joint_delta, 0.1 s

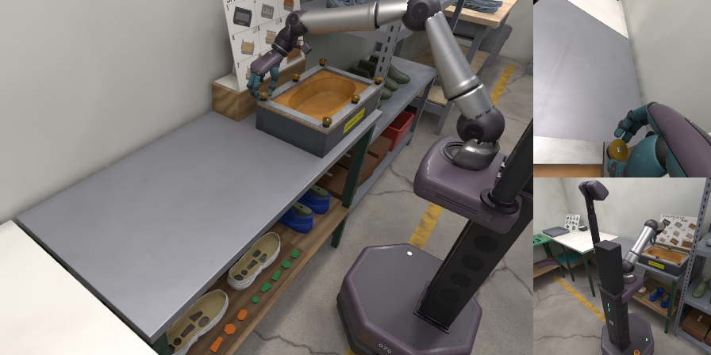R joints 6 48 24 60 17 55 -65, 681 168 955, 0 0 -100, 43 91 0, 30, tips 15 24 125, 24 69 125, 6 69 126, -10 40 66, -21 39 59. Torso joints 600. Base. Camera 57 1066 1509, 42 -64 -64, -81 -59 7

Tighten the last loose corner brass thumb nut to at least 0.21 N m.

R498495496508501488512491t500505500i500495500m500494500r500500499l500500500
